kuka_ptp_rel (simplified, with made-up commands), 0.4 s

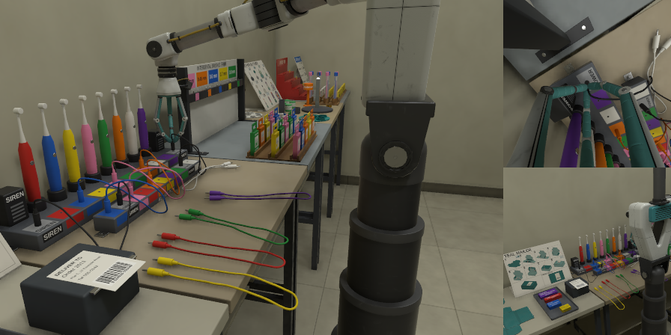R joints 81 45 -99 55 93 -73 -109, 668 -495 80, 0 0 -100, -49 87 0, 1, tips 0 -6 199, 7 4 200, -7 3 199. Torso joints 437. Base. Camera 45 644 391, 28 -91 -31, -96 -29 -1

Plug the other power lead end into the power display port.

PTP_REL {A1 -0.96, A2 -1.81, A3 -1.58, A4 -3.47, A5 1.75, A6 1.78, A7 -1.84}
GRIP(3.6)
